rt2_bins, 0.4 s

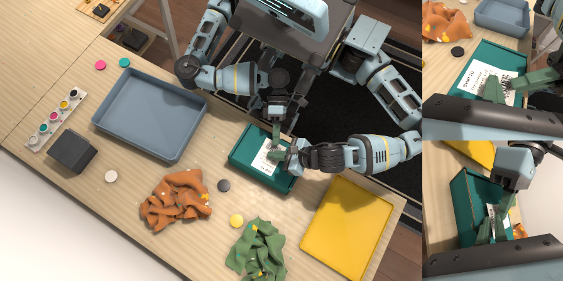R 465 162 94, 76 44 -48, 53 2 85, 10. L 515 174 89, 16 -76 -63, -98 -19 -1, 0. Base. Camera 889 240 1124, -28 -24 -93, -54 84 -5

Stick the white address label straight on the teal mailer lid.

0 117 120 128 126 133 128 232 128 128 129 128 128 128 254 128 128 128
